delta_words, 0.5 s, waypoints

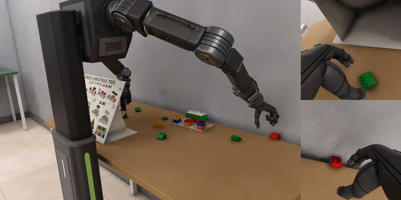R 430 422 1096, 4 99 11, 98 -6 20, 48, tips 13 10 105, 20 70 105, 6 70 105, -8 34 55, -18 33 50. L -186 445 1580, 0 100 0, -6 0 100, 56, tips 12 -5 104, 20 -74 105, 6 -74 106, -9 -34 56, -18 -33 50. Base. Camera 506, -2 25 97, 100 8 0

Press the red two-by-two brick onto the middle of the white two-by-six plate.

R right 0 tipaway 9 cw 20 tipright 2 open 2t500498500i500501500m500500500r500500500l500500499 L right 0 close 1t500500500i500500500m500501500r500500500l500500500 B500500500
